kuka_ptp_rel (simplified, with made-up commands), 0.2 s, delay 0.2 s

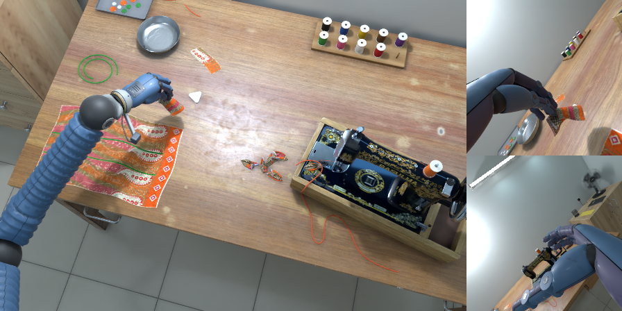R joints 51 40 -21 126 -121 52 -78, 660 -100 496, 14 99 -6, 99 -14 0, 116, tips 15 -27 139, 23 111 142, 6 111 142, -11 111 137. L joints 1 51 33 101 47 -58 2, 628 822 144, 39 12 -91, -88 -24 -41, 0, tips 15 -39 143, 23 -46 142, 6 -44 143, -10 -42 138. Torso joints 325. Camera 512 182 1337, 15 31 -94, 86 -50 -2

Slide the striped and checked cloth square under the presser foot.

R: PTP_REL {A1 0.03, A2 -0.02, A3 -0.02, A4 0.02, A5 -0.05, A6 0.04, A7 0.04}
L: PTP_REL {A1 3.52, A2 -2.20, A3 -3.90, A4 4.17, A5 -8.02, A6 -1.62, A7 5.66}
